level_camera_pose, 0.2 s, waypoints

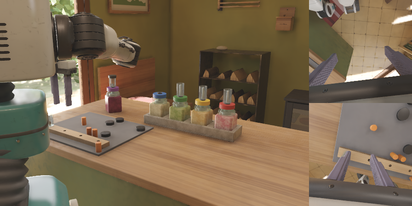R -364 316 1154, 0 100 0, 89 0 -46, 52. L -668 150 840, 0 100 0, -94 0 -34, 128. Base. Camera 439, 0 27 96, 100 0 0
R409579539500600500589500454052 L333537460500600500406500466128 B500500500

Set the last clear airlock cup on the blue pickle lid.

R398582537500600501588500452052
